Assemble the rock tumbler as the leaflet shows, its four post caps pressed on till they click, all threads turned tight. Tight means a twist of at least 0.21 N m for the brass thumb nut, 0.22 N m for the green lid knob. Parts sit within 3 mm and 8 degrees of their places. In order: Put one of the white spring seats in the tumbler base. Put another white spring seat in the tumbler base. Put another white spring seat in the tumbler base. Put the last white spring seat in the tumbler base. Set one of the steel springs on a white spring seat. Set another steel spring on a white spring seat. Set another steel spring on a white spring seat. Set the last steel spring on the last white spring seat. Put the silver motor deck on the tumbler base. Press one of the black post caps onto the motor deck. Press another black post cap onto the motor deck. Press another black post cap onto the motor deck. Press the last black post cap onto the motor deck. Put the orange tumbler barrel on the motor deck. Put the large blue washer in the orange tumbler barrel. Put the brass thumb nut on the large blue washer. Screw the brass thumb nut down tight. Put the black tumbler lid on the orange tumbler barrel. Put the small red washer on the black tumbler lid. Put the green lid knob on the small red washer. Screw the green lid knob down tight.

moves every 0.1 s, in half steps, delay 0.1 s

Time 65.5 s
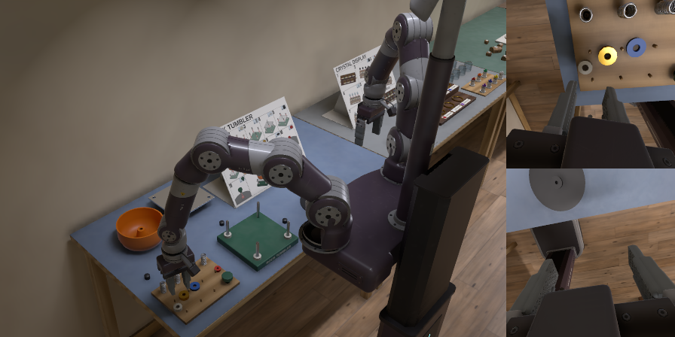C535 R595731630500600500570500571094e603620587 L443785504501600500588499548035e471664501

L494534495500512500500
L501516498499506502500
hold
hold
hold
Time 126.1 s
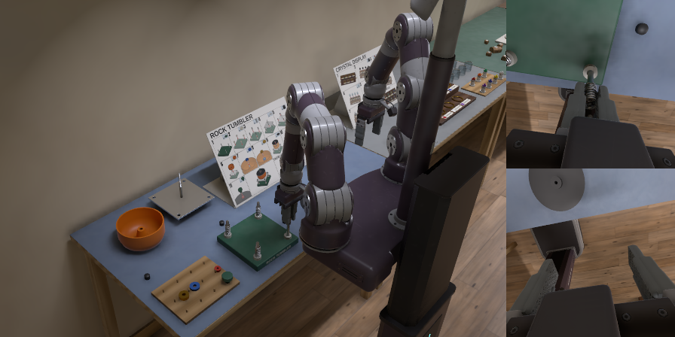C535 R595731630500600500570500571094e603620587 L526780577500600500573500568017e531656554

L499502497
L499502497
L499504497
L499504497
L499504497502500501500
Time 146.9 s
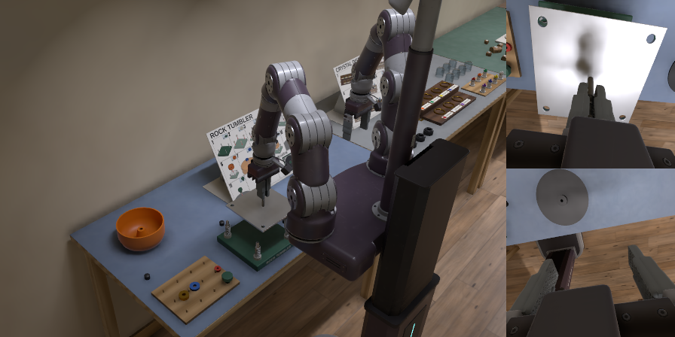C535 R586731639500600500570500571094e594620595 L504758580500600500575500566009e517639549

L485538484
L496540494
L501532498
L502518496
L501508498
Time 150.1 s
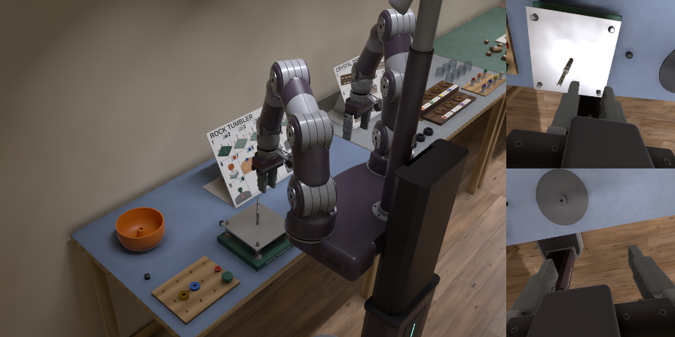C535 R586731639500600500570500571094e594620595 L510755587500600499575501566030e519638549

L560554565
L554568556
L545580545
L531592532
L519598520
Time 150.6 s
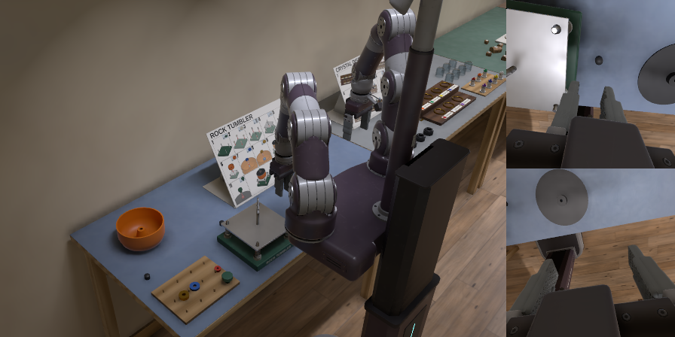C535 R587731639500600500570500571094e594620595 L524772602500600499575501566030e527653565

L509596509
L504582502
L500560496
L500538496
L499516497
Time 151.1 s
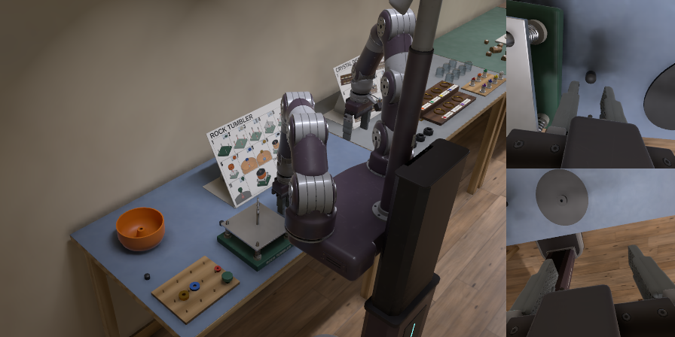C535 R586731639500600500570500571094e594620595 L526794604500600499575500566030e528673574

hold
hold
hold
L502510496
L502524496
L502538496
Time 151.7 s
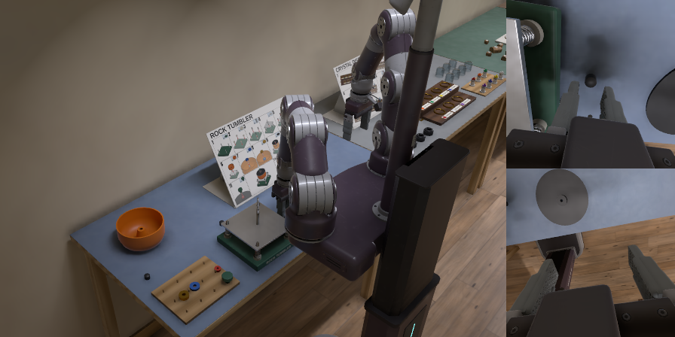C535 R586731639500600500570500571094e594620595 L526797604500600499575500566030e528676575

L501546498
L501538498
L499522497
L499508497
hold
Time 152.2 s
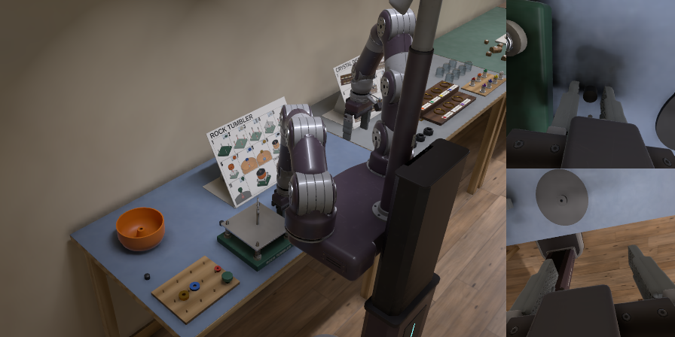C535 R586731639500600500570500571094e594620595 L526806604500600499575500566030e528684576

L501498498
L501498498500500500478
hold
hold
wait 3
L499488497
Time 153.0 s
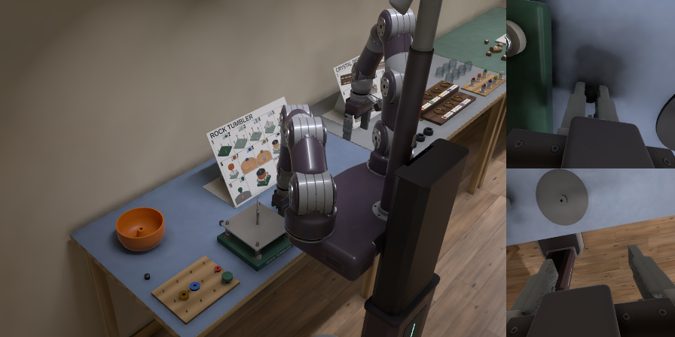C535 R586731639500600500570500571094e594620595 L526806604500600499575500566016e528684576

L499474497
L499452497
L495434496
L478424494
L457424493
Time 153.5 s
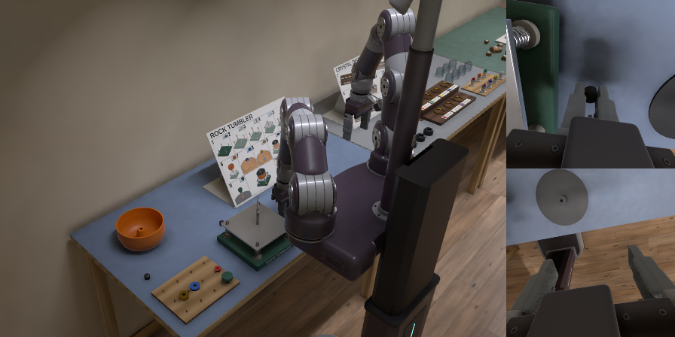C535 R586731639500600500570500571094e594620595 L525794604500600500575500566016e526672573

L437428493
L426432493
L428438493
L434446494
L450466494
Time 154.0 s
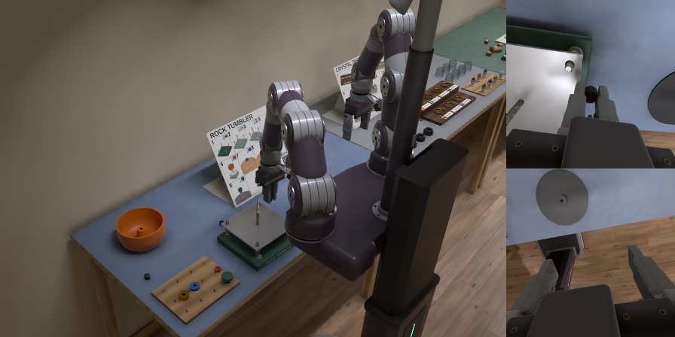C535 R586731639500600500570500571094e594620595 L508777603501600500575499566016e516659567

L463486494
L480506495
L492516498
L498512499
hold
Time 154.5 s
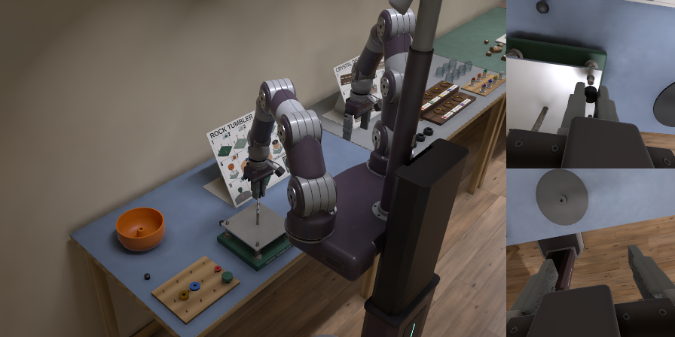C535 R586731639500600500570500571094e594620595 L502776603501600499575500566016e513659566

hold
L500508496
L500520496
L500522496
L502518496
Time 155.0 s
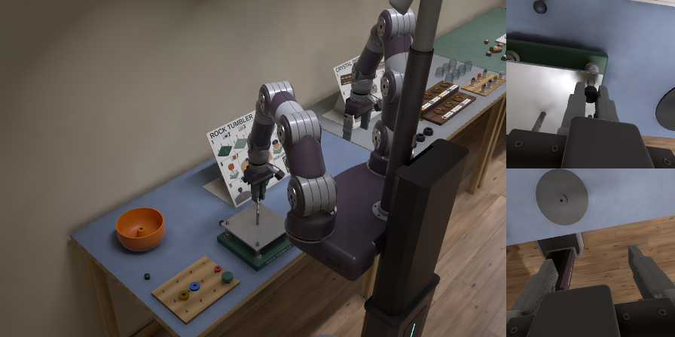C535 R586731639500600500570500571094e594620595 L502779602500600499575500566016e513662567

L501514498
L501510498
hold
hold
L499500497
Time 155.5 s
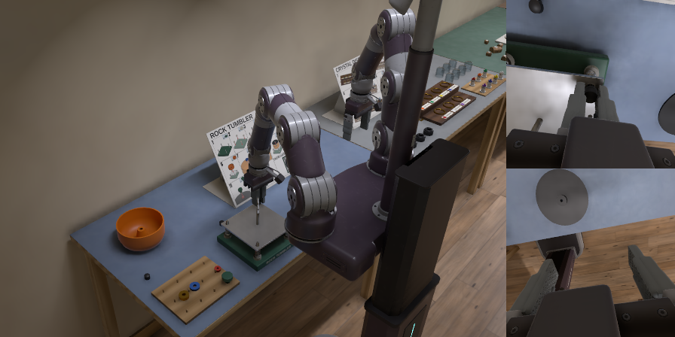C535 R586731639500600500570500571094e594620595 L502782602500600499575500566016e512664568

hold
hold
L501500498
L501504498
L499510497
L499514497
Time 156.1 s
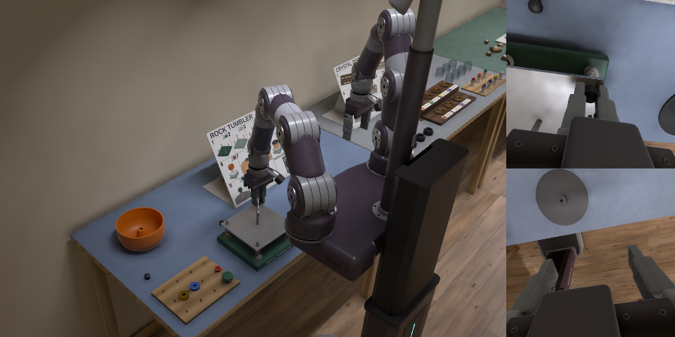C535 R586731639500600500570500571094e594620595 L502783603500600499575500566016e512665569

L499518497
L499518497
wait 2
L499516497
L499514497
L499508497
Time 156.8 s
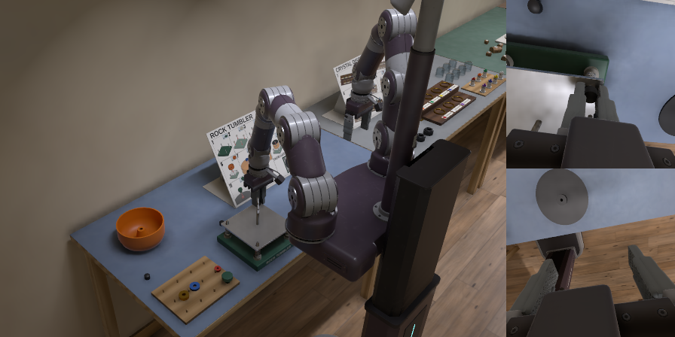C535 R587731638500600500570500571094e594620596 L502783603500600500575500566016e512665569

L499504497
L499500497
L499498497
hold
L499496497502500501512
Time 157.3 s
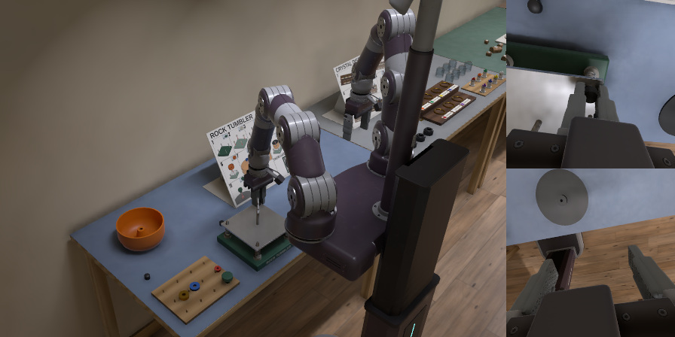C535 R586731639500600500570500571094e594620595 L502783603500600499575500566016e512665569

hold
hold
hold
hold
hold
L501486498
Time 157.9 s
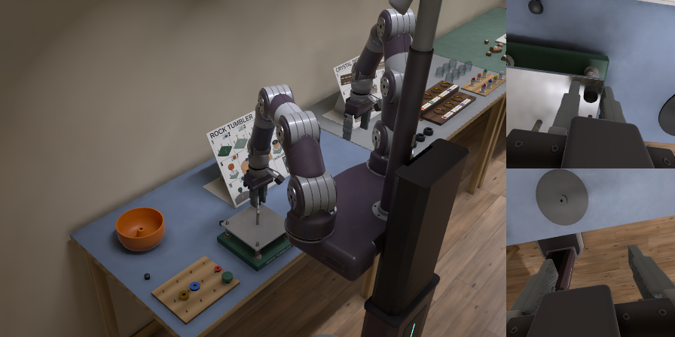C535 R586731639500600500570500571094e594620595 L502783602500600500575500566028e512665569

L502470496
L500452496
L495446496
L479466497
L462498496
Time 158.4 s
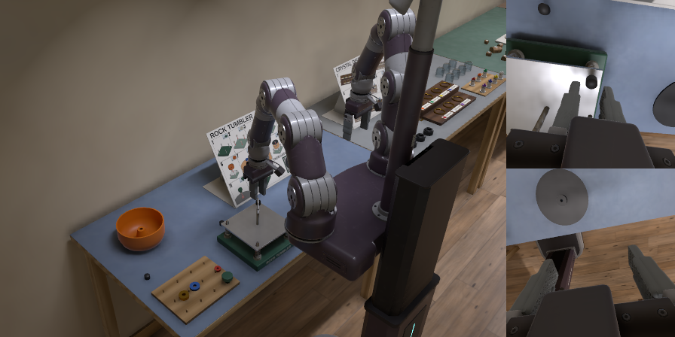C535 R587731639500600500570500571094e594620595 L501773603500600501575500566028e513658566

L438528496
L418544497
L403552495
L401554494
L413556493
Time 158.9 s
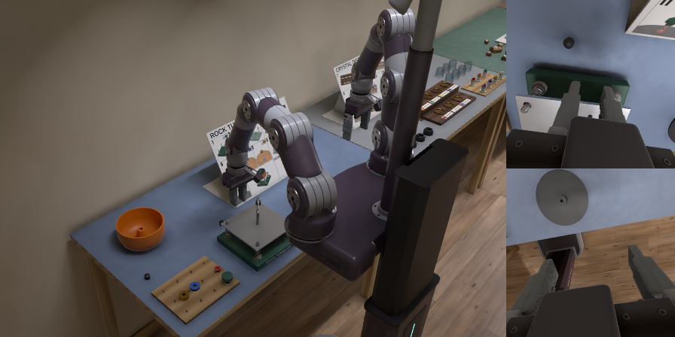C535 R586731639500600500570500571094e594620595 L479784602501600500575500566028e498670566

L430552494
L456544495
L481534498
L496520498
hold
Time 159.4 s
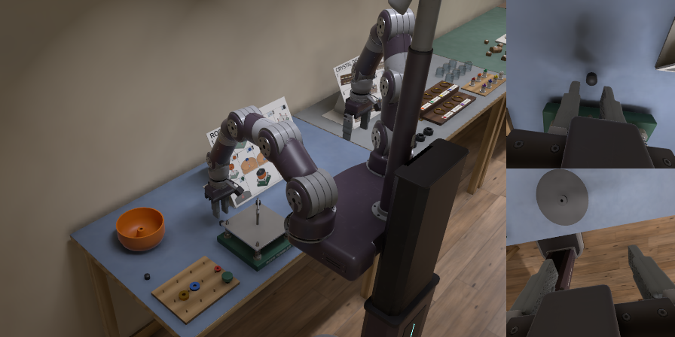C535 R586731639500600500570500571094e594620595 L469795601501600500575500566028e492680566

L501498498500500500500
L501498498
hold
L501500498
L501510498
L503522499
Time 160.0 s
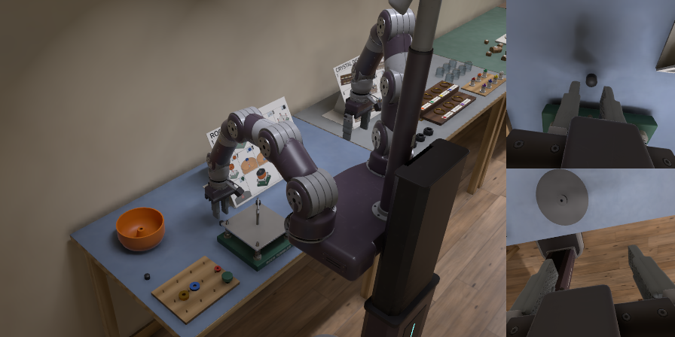C535 R586731639500600500570500571094e594620595 L469795601501600500575500566028e492681566

L503536499
L503546499
L502540496
L502524496
L501508498
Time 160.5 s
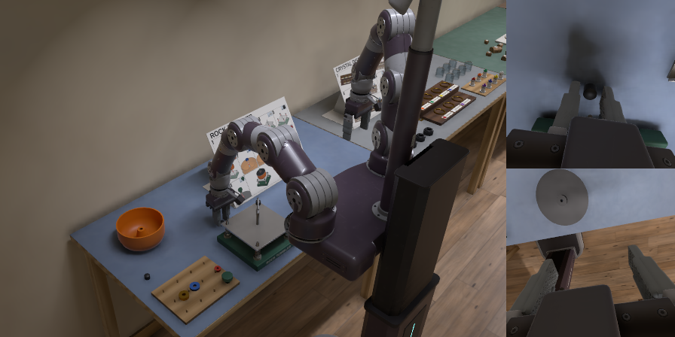C535 R586731639500600500570500571094e594620595 L469805601501600500575500566028e491691567

hold
hold
L501498498500500500480
hold
hold
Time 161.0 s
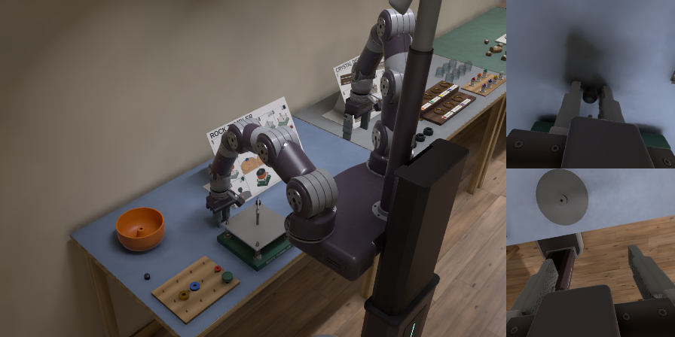C535 R586731639500600500570500571094e594620595 L470806601501600500575500566017e491691568

hold
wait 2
L499488497
L499472497
L501446498
L502422496
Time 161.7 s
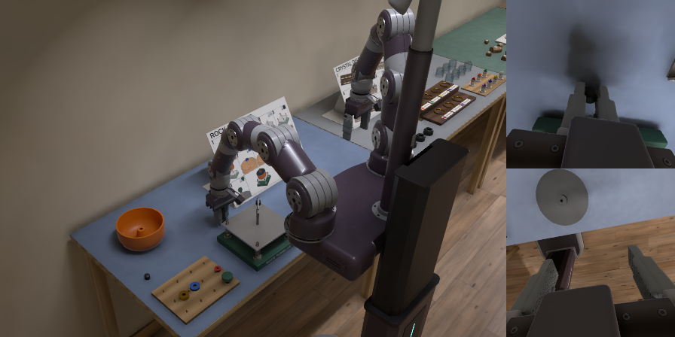C535 R586731639500600500570500571094e594620595 L469800601500600500575500566017e492686567

L503404493
L509400486
L519412469
L530430450
L543454430
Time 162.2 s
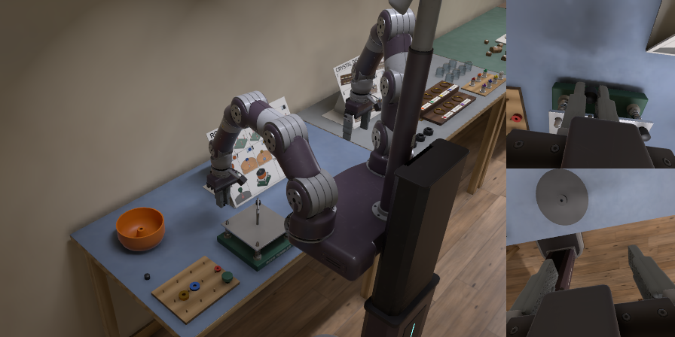C535 R586731639500600500570500571094e594620595 L473778596500600500575500566017e495663561

L553474414
L558488408
L560492404
L560494404
L559494406
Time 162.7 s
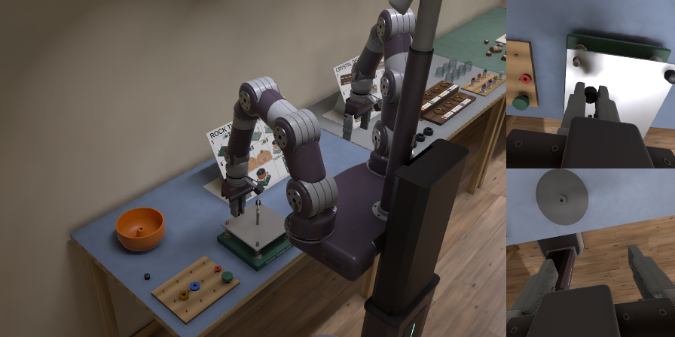C535 R586731639500600500570500571094e594620595 L486773575500600500575500566017e500652553

L557494410501500498500
L554494412
L544502428
L533512447
L518520471
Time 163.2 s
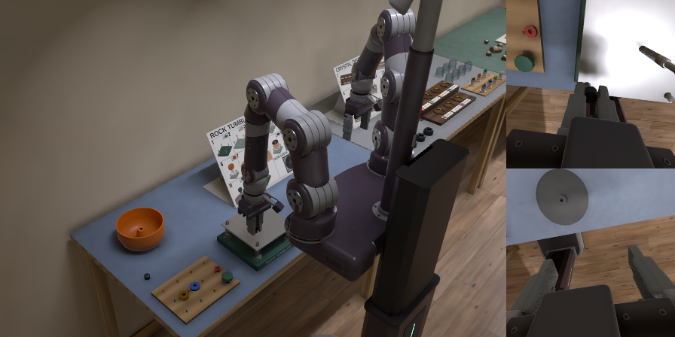C535 R586731639500600500570500571094e594620596 L500773553500600500575500566017e506647544

L508522488
L502514496
hold
hold
hold
L498510499
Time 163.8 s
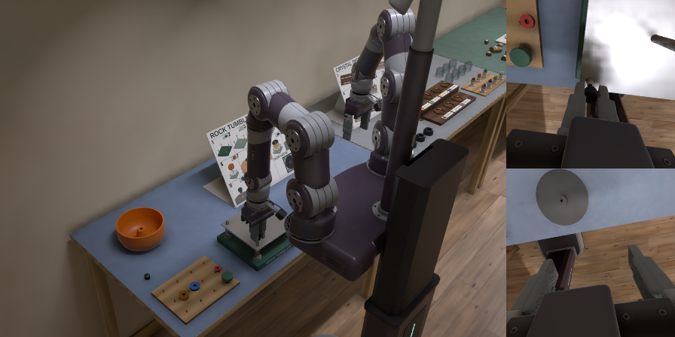C535 R586731639500600500570500571094e594620595 L500777552500600500575500566017e506650543

L498518499
L499520497
L501516498
L501514498
L501510498
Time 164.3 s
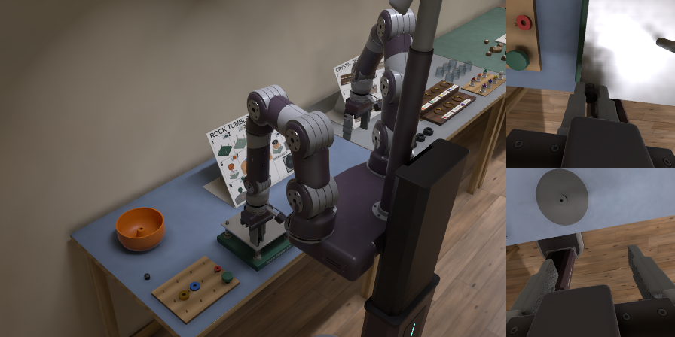C535 R586731639500600500570500571094e594620595 L500781552500600500575500566017e506655543

L499506497
hold
hold
L501502498
L500506500
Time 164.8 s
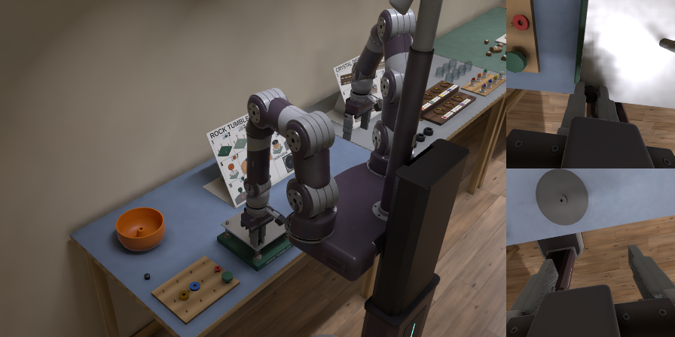C535 R586731639500600500570500571094e594620595 L500782552500600500575500566017e506656543

L499510497
L499516497
L498518499
L498522499
hold
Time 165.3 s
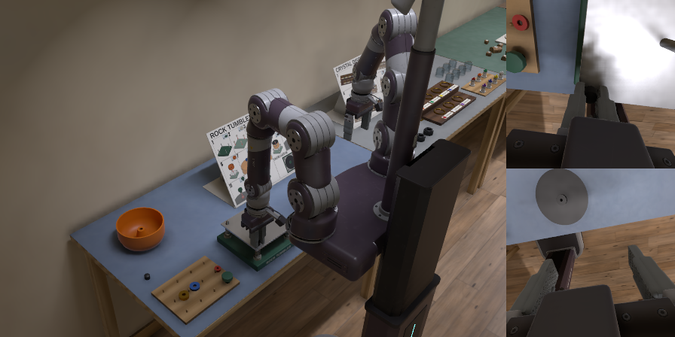C535 R587731638500600500570500571094e594620596 L500783552500600500575500566017e506656543

hold
hold
hold
L498514499
L498508499
L498502499
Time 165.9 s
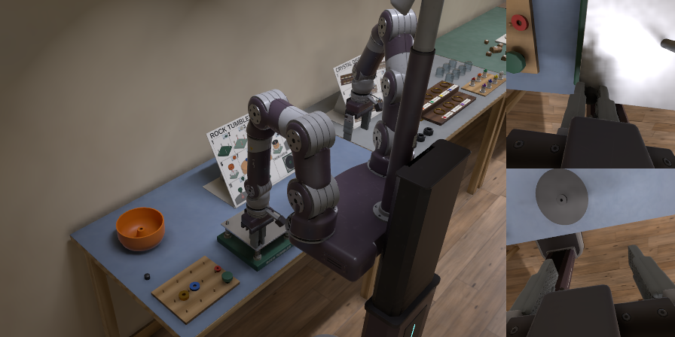C535 R587731639500600500570500571094e594620595 L500783552500600500575500566017e506656543

L498498499
hold
L498496499500500500511
hold
hold
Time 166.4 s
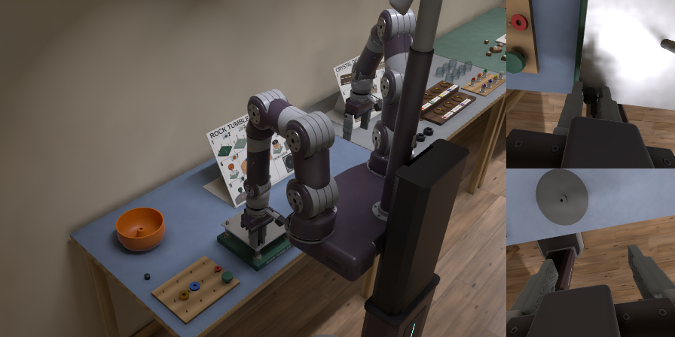C535 R586731639500600500570500571094e594620595 L500783552501600500575499566028e506656543

hold
hold
L502500496
hold
L501500498
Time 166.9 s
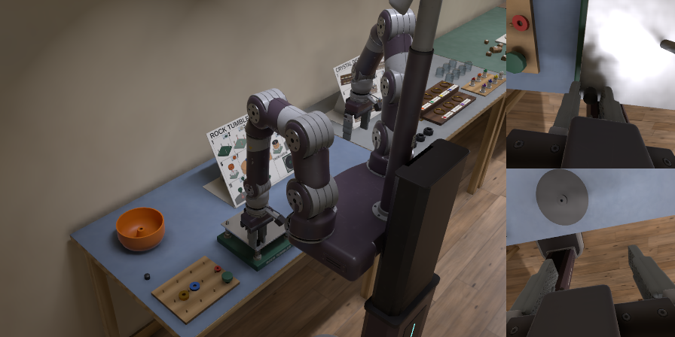C535 R586731639500600500570500571094e594620595 L500783552501600500575500566028e506656543

hold
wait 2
L501488498
L501472498
L499454497
Re500502500 L495448496e496448500
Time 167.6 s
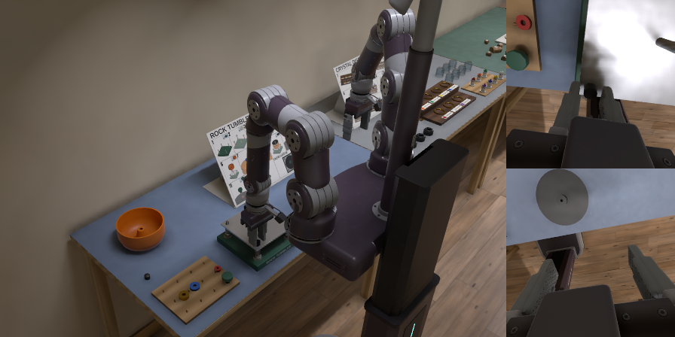C535 R586731639500600500570500571094e594620595 L500779552501600500575499566028e506653543

Re500504500 L483460494e484462501
L464482492500500500503e471486496
L438502487e457506489
L415514483
L402520479
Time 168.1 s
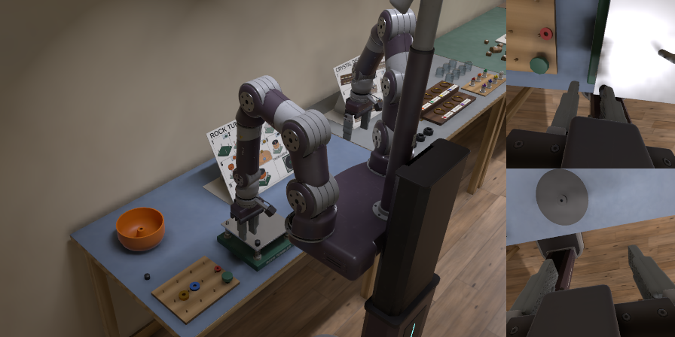C535 R587731639500600500570500571094e594620595 L490773550501600500575499566031e501646541

L395522478499500502500
L393522479
L393522479
L393522479
L393520479
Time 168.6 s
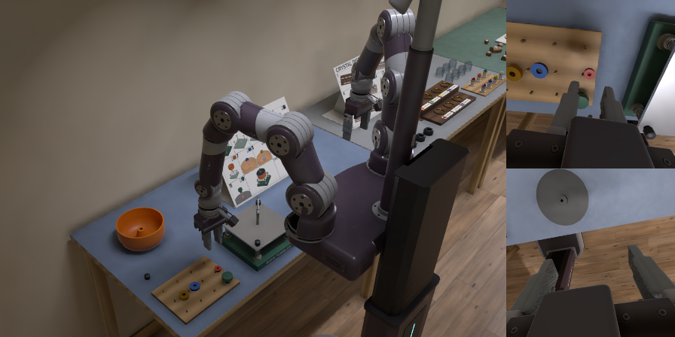C535 R586731639500600500570500571094e594620595 L460780545501600500575499566031e480656533

L393520479
L395520478
L394520477
L395520480
L396520481
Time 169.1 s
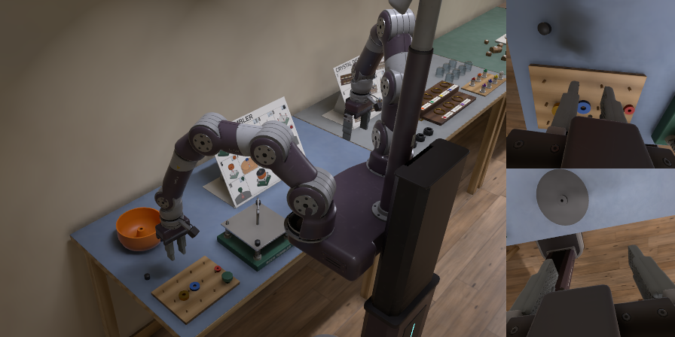C535 R586731639500600500570500571094e594620595 L432786540502600501575498566031e467669527

L401522481
L417524484
L437528489
L465528495
L486526498
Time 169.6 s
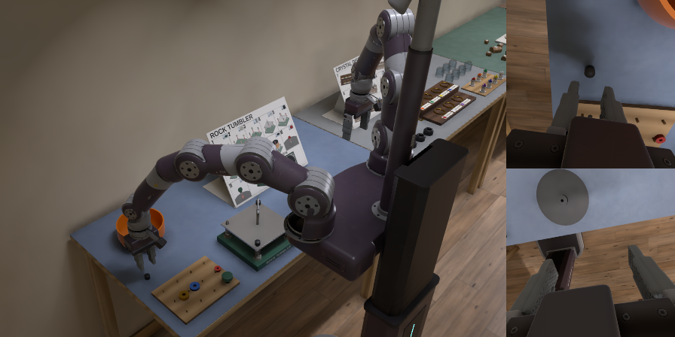C535 R586731638500600500570500571094e594620595 L414792537502600501575498566031e460682524

L498514499
hold
L502498501
hold
hold
hold
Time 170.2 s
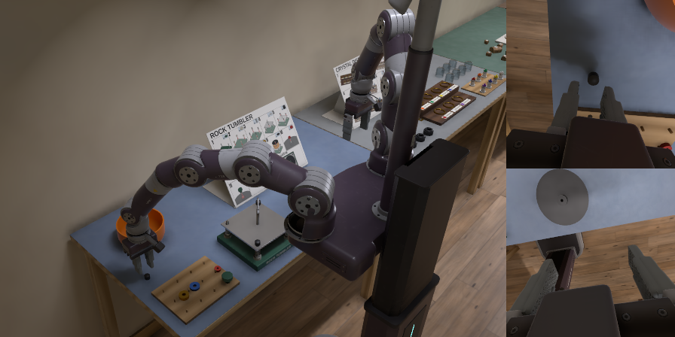C535 R586731639500600500570500571094e594620595 L413795537501600501575499566031e459687524

L502498501
L501498503
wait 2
L503498499
hold
L503502499
L504514502
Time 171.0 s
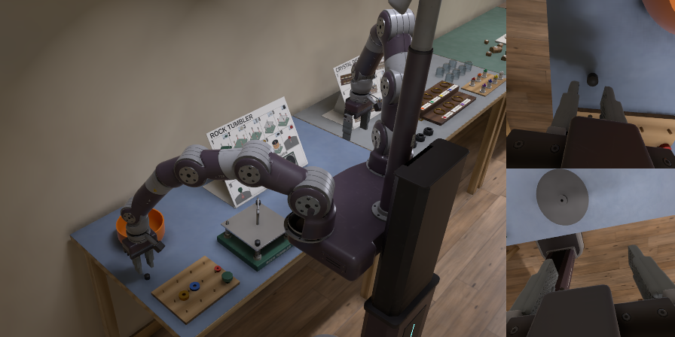C535 R586731639500600500570500571094e594620595 L413795537501600501575499566031e459687524

L504530502
L505544503
L504544502
L502532501
L503516499
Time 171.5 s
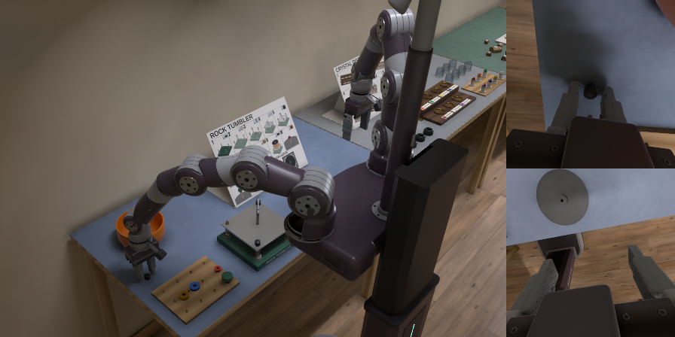C535 R586731639500600500570500571094e594620595 L413805538501600501575499566031e459696525

hold
hold
hold
L502498501500500500477
hold
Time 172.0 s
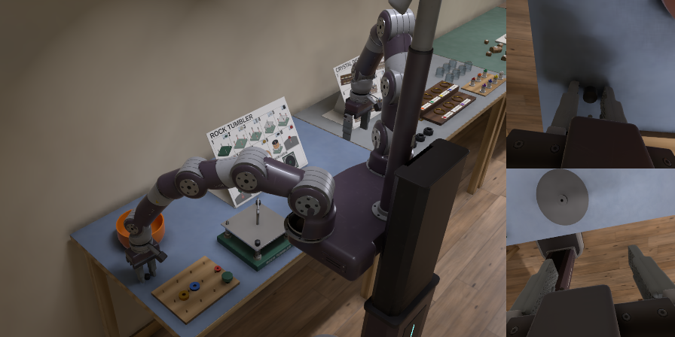C535 R586731638500600500570500571094e594620595 L413806538501600501575499566025e459697525

hold
L501498498
hold
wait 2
L503484499
L504470500
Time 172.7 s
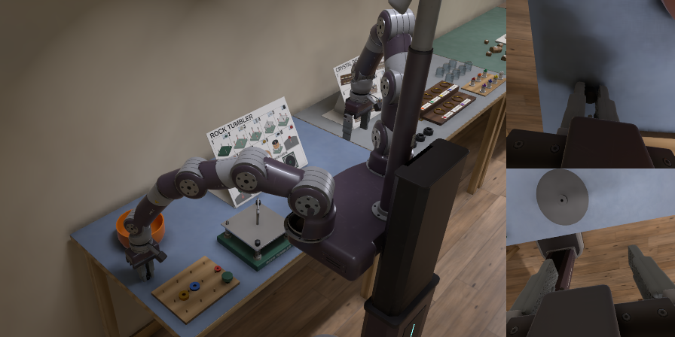C535 R586731639500600500570500571094e594620595 L413805538501600501575499566017e459696525

L513458500
L529456500
L556460502
L586468504
L603470506
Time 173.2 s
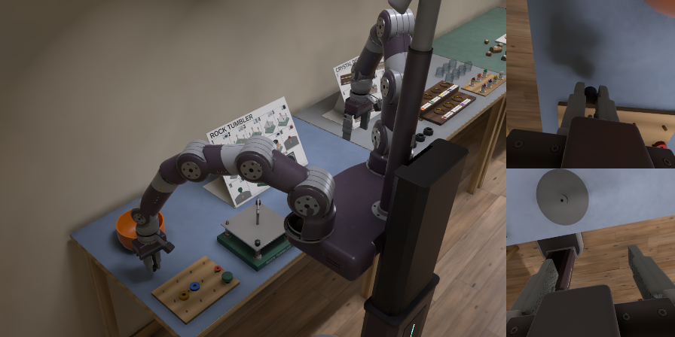C535 R586731638500600500570500571094e594620595 L422796538500600501575500566017e461684525

L611470507
L617470505
L617470505
L613470508
L615470513
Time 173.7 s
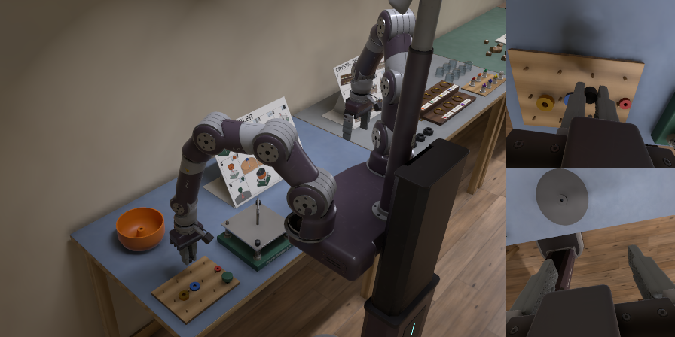C535 R586731639500600500570500571094e594620595 L453787540500600500575500566017e475663530

L612470521
L611470527
L610470533
L609470541e575466537
L604468548e585470535
